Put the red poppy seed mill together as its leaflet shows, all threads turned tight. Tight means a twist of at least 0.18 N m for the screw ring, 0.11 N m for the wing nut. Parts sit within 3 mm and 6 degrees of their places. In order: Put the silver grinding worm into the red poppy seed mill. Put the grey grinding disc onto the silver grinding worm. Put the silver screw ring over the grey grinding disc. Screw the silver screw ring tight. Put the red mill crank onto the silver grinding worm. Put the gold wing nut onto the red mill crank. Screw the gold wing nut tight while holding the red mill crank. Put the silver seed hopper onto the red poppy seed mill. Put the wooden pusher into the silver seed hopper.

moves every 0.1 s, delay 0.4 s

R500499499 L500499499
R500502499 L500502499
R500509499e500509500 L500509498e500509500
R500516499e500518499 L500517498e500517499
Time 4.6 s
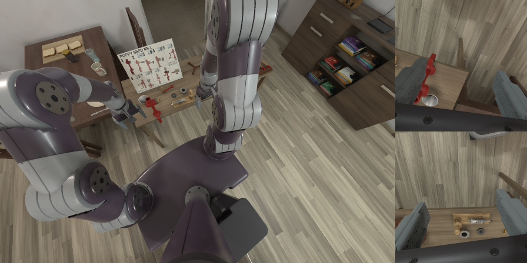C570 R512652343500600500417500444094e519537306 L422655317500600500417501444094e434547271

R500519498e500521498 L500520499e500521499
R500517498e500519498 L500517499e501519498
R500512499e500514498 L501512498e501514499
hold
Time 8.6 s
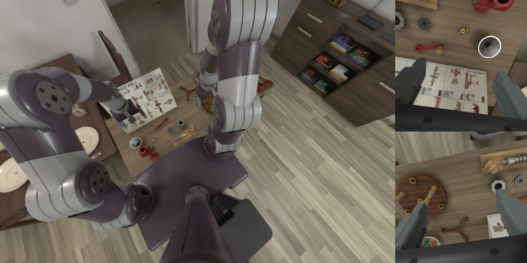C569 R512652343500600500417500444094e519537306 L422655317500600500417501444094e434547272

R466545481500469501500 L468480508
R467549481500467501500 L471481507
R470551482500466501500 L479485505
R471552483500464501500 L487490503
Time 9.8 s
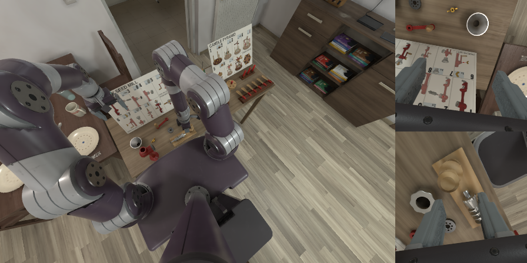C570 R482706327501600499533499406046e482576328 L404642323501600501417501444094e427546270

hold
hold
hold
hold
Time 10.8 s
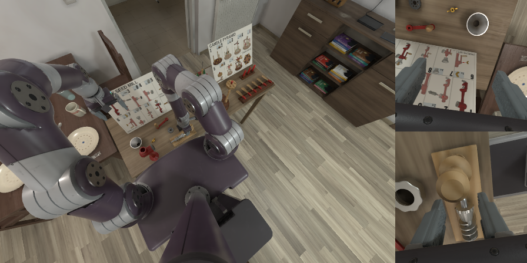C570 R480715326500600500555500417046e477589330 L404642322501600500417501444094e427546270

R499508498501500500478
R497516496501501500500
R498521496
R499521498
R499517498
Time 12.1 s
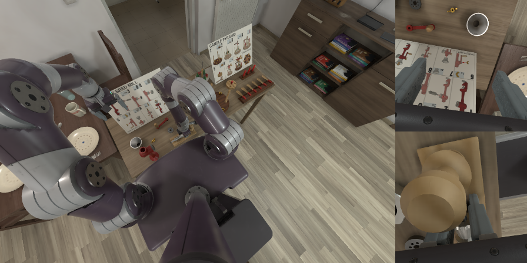C570 R479727324500600500555500416024e474600330 L404642322501600500417501444094e427546270

hold
hold
hold
R501489500
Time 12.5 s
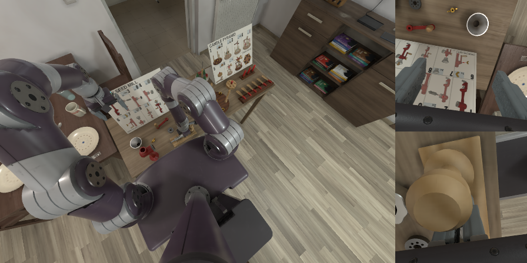C570 R479727324500600500555500416011e473600329 L404642322501600500417501444094e427546270

R501476500
R496463495
R490454488
R482451481
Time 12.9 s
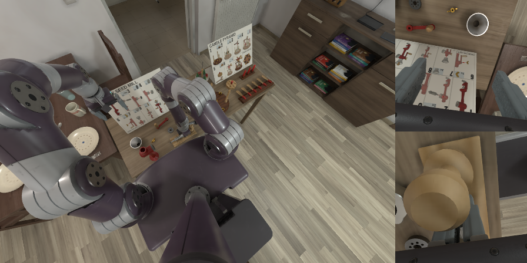C570 R479726324500600500555500416012e473600329 L404642322501600500417501444094e427546270

R477455477499499500500
R478463478
R482472482
R485484487
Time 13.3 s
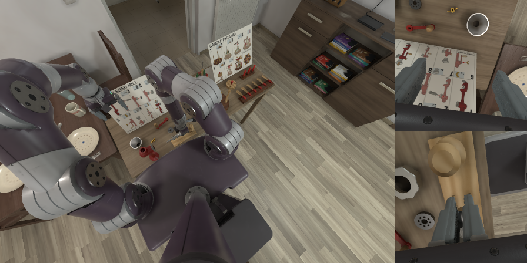C570 R476709321500600501555501416011e473586324 L404642322501600500417501444094e427546269

R488494491
R492498495
R497499498
hold
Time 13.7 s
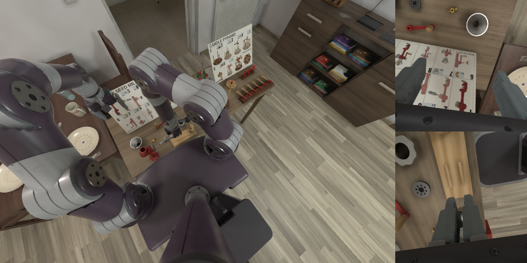C569 R467695313500600500556500417011e472569311 L404642323501600500417501444094e427546270

hold
R495499495
R489499491
R484498489e488500489 Le500501500
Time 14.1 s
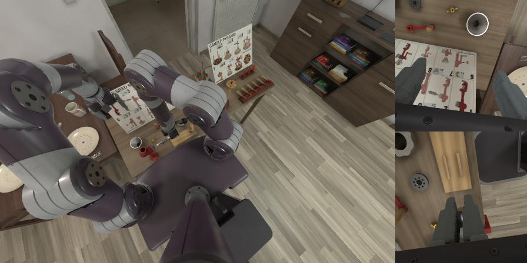C570 R464695311500600500555500417011e470568308 L404642322501600500417501444094e427546270

R483498488e487500488
R487499490e489501491 Le499501501
R492499495e494500495
R496498498e497500498 Le500501501
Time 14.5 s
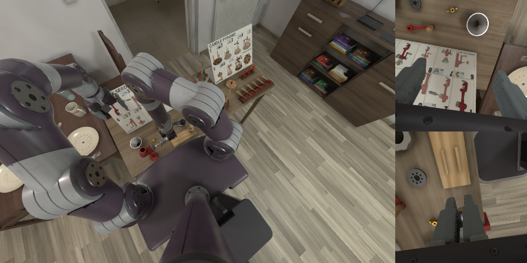C570 R461695308500600500555500417011e469569306 L404642322501600500417501444094e427546270

hold
R500498499
R500498500500500501500
hold
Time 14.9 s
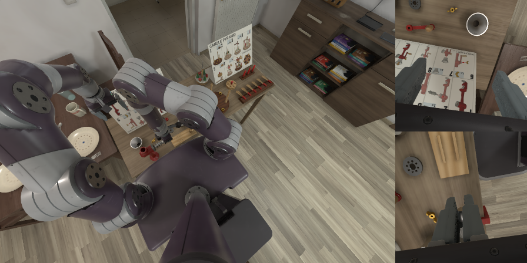C570 R456696305500600500555500417011e464570302 L404643322501600500417501444094e427547270

hold
R500498499
R499498498
R498498498e496500499 Le500501501
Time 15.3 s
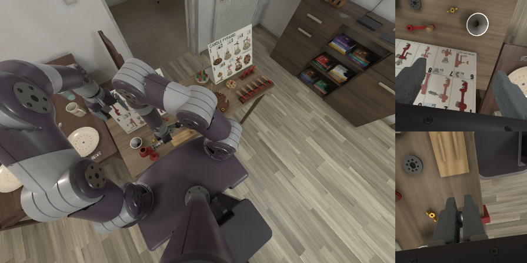C570 R456696305500600500556500417011e464569302 L404643322501600500417501444094e427547270

R497498497e495500498
R496498496e495500498 Le500501501
R495498496e496500498
R496499497
R495499497
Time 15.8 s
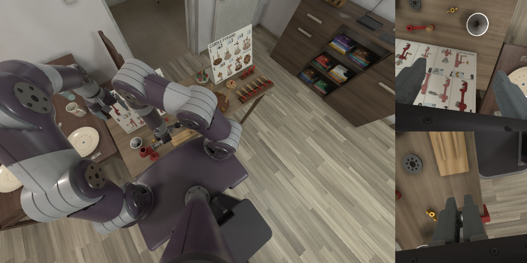C570 R455696304500600500556500417011e463569302 L404643322501600500417501444094e427547270

R500499500 L500499499
hold
hold
hold
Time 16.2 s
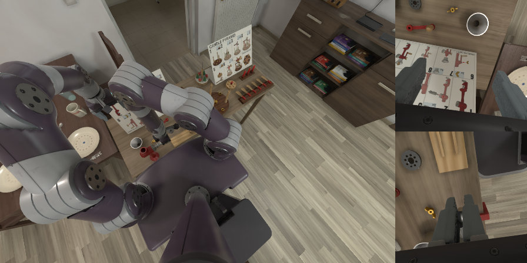C570 R453696303500600500556500417011e461570301 L404644322501600500417501444094e426547270

hold
hold
hold
R500500500
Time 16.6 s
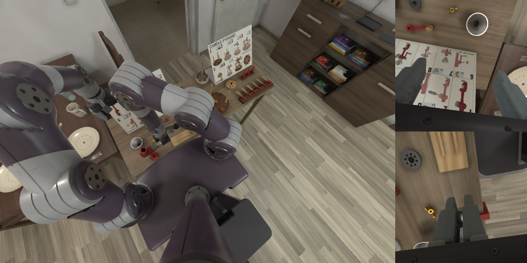C569 R453696303500600500556500417011e462570301 L404644323501600500417501444094e427547270

R499500500
R497500498
R495500497
R495500497
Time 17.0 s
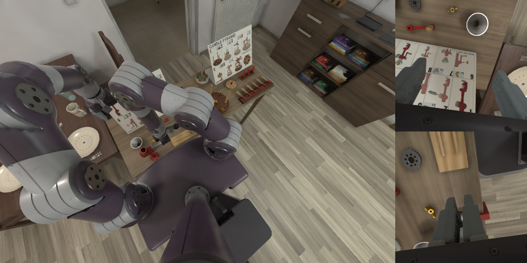C569 R453696303500600500556500417011e462570301 L404644323501600500417501444094e427547270

R495499497
R495499497
R496499497
R496499496
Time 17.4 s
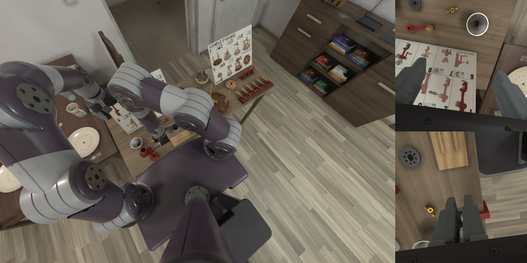C569 R452697303500600500556500417011e461570300 L404643323501600500417501444094e426547270

R496499496
R496499496
R495499496
R495499496
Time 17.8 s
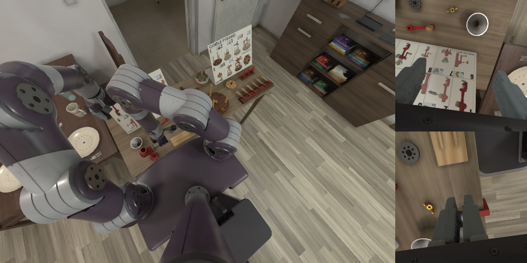C569 R450697301500600500556500417011e460571299 L404644323501600500417501444094e427547270

R496499497
R496499497
R496499497
R496499497
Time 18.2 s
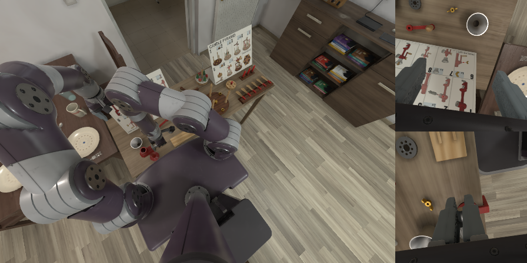C569 R447697300500600500556500417011e459571297 L404643323501600500417501444094e427547270

R495499497
R495499496
R496499496
R496499497
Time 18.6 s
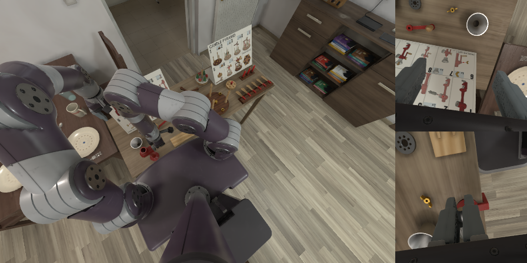C569 R446697298500600500556500417011e459571296 L404643323501600500417501444094e427547270

R496499497
R496499497
R495499497
R495499496
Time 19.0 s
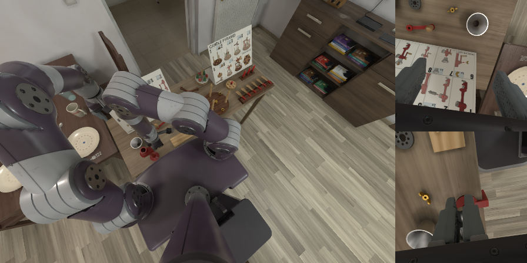C569 R444697297500600500556500417011e458571294 L404644323501600500417501444094e427547270

R495499496
R496499497
R496499497
R496499497
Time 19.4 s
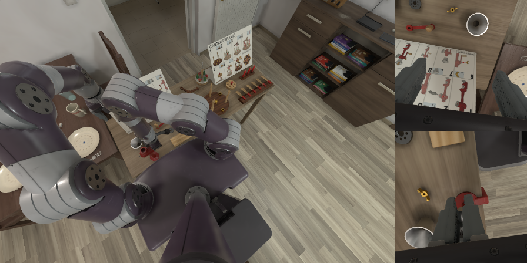C569 R442697296500600500556500417011e457572293 L404643323501600500417501444094e426547270

R501499500500500501500
hold
R500499500500501500500
hold
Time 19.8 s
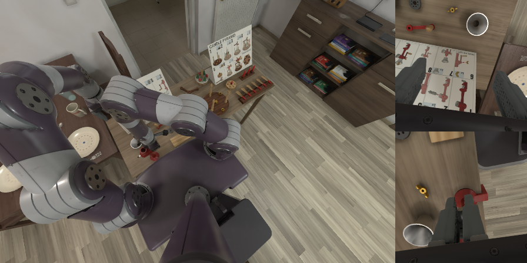C570 R440697294500600500556500417011e457572292 L404644323501600500417501444094e426547270

hold
hold
R501500500501501500518
hold
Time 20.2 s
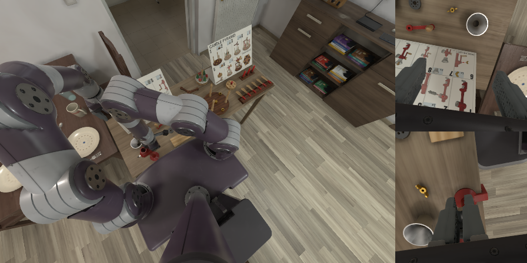C569 R440697294499600500556500417011e457572292 L404643323501600500417501444094e427547270

R501499500
R501499500
hold
R508500504
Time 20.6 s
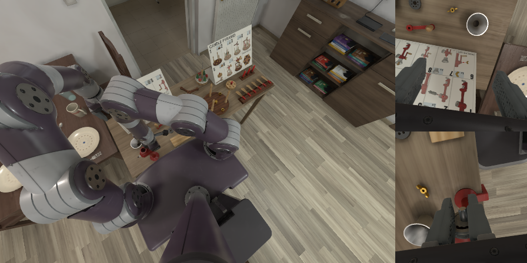C569 R440697294499600500556500417030e457572292 L404644323501600500417501444094e427547270

R516500510500501499528
R519504518499508497500
R517511524497518493500
R512515524498529493500
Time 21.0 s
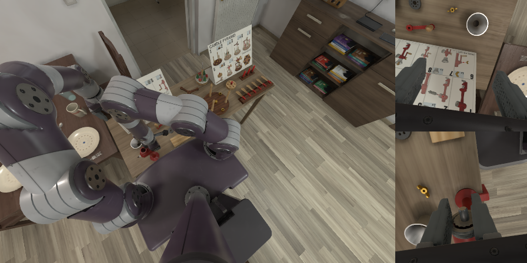C569 R440697295499600500555501417029e457572292 L404644323501600500417501444094e427547270

R508515522501537495500
R505514520503541497500
R504513519503542498500
R505513519503542498500
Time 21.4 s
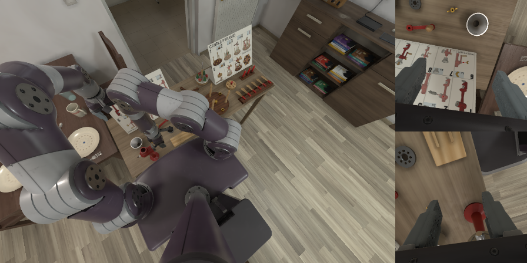C569 R447700303506600497538495408057e458574300 L404643323501600501417501444094e426547270

R505513520504542498500
R504513520504542498500
R503514520504541498500
R503514520504542499500
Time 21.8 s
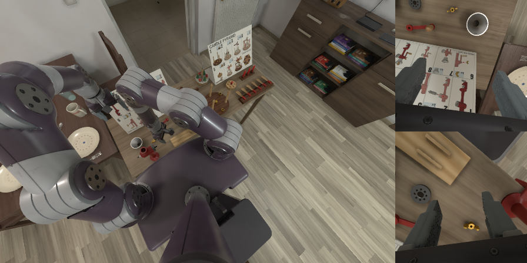C570 R449707312508600495478497403057e458581308 L404643322501600501417501444094e427547270

R504513520504542499500
R504513520504540500500
R503514521504538501500
R503512518504527503500
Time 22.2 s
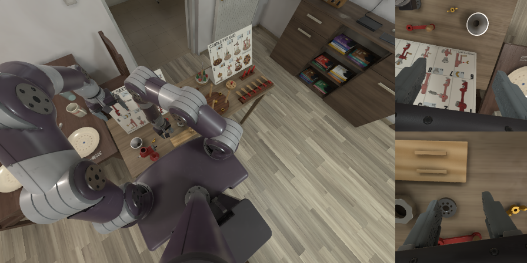C570 R450713321509599495424503435057e459587316 L404644322501600500417501444094e427547270

R502509515505514505500
R501505509504505504500
R500502503
R500500500
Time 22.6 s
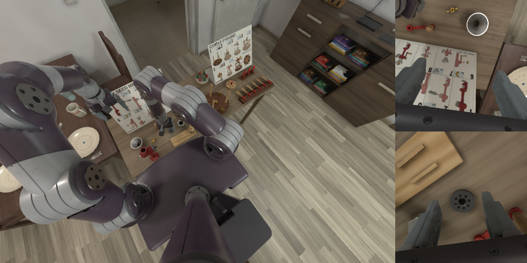C570 R451719330505600495401505488057e461594323 L404643322501600500417501444094e427547270

hold
hold
R501509498501500501500
R501518497
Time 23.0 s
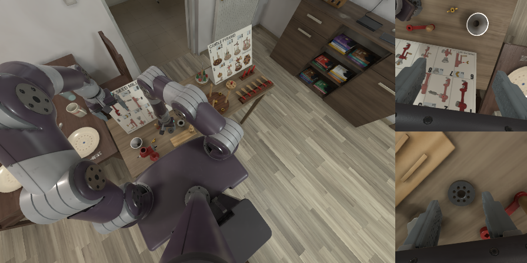C570 R451722334501600499400501496057e463596326 L404643322501600500417501444094e427547270

R501519498501500501500
R501515499
R501508499
hold
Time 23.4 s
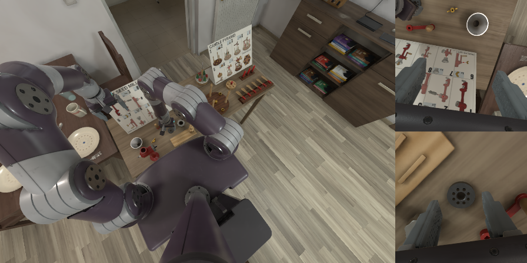C570 R451725333500600500400500496057e463598326 L404643322501600500417501444094e427547270

hold
R500499500500500500460
R500499500500500500460
R500499500500500500460
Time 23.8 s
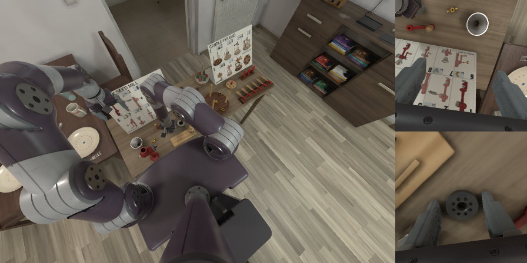C570 R452730333500600500400500496057e462604326 L404644322501600500417501444094e427547270

R501499499500500500490
R501499499500500500490
R501499499500500500490
hold
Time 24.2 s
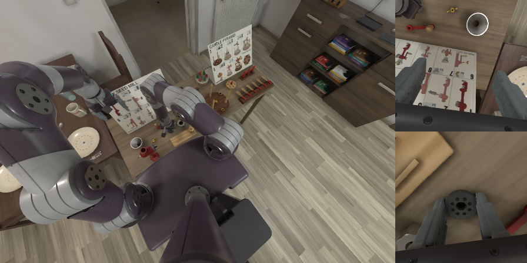C570 R451730333500600500400500496042e462604326 L404644322501600500417501444094e427547270

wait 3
R500487500
R501475499500499500500
R503473494499491496500
R504476489499482492500
R503481488501476494500
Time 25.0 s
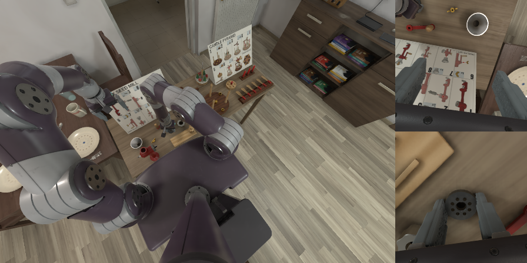C570 R452730333500600500400500496042e462604326 L404644322501600500417501444094e427547270

R501485488503476500500
R499486486501487510500
R498485483497498519500e515484502
R498485482494497522500e518487510
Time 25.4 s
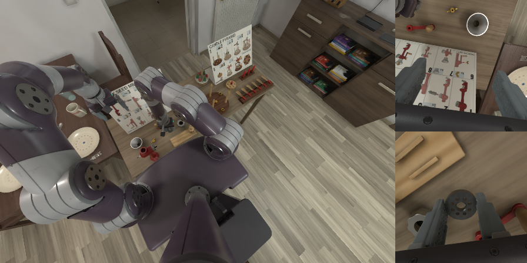C570 R452719330506600500403506478042e462595323 L404643322501600500417501444094e427547270

R499485481493490523500e519492514
R498485482493486523500
R497485482493485523500
R497485483493486523500
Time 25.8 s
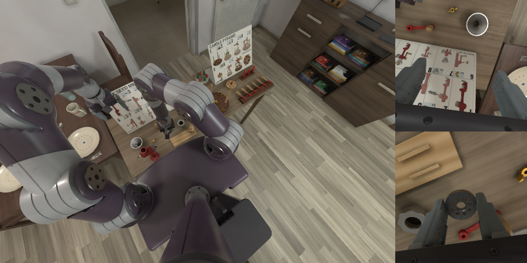C570 R451714326492600502408493462042e465588319 L404644322501600500417501444094e427547270

R497484484492488523500
R498484484491490523500
R498484484492492524500
R498484485492494525500
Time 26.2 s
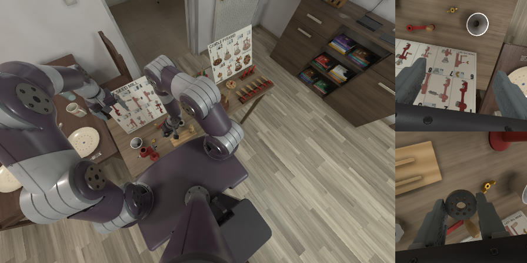C570 R450707318461591488424461449042e473586325 L404643322501600500417501444094e427547270

R498484486492495525500
R499484487492495525500
R499484488493495525500
R500484488494494525500
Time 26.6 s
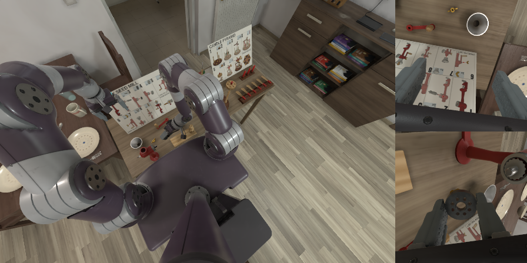C570 R448700310434568469454430445042e481591334 L404643322501600500417501444094e427547270

R500484488494494525500
R501485488495493524500
R500488488496493522500
R496499489498495517500
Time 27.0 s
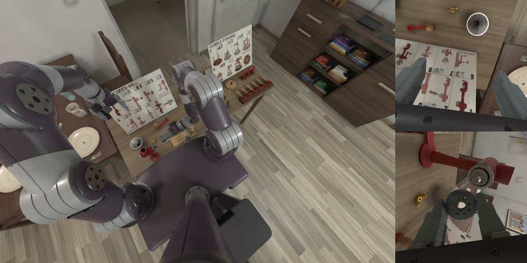C570 R447694305419541458483415450042e489603341 L404643322501600500417501444094e426547270

R492508489499497510500
R491512491500499505500
R492511493500500501500
R496506496
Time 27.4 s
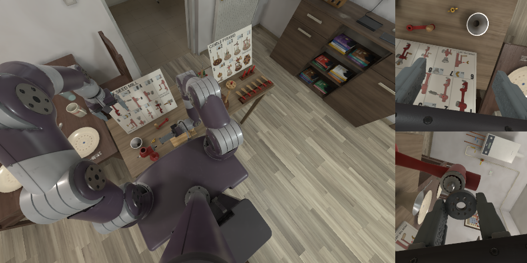C570 R447688300416508447518412457042e491616343 L404643322501600500417501444094e426547270

R499502498
hold
hold
hold
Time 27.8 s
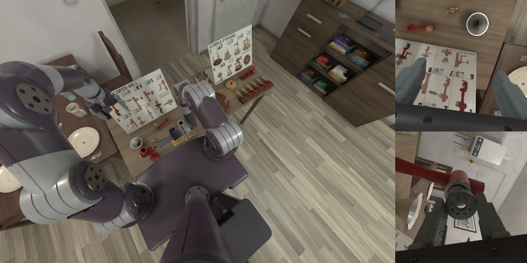C570 R444692296417499444529413459042e487626339 L404643322501600500417501444094e427547270

R499499499
R497500498
R496501497
R495501497
R495500497
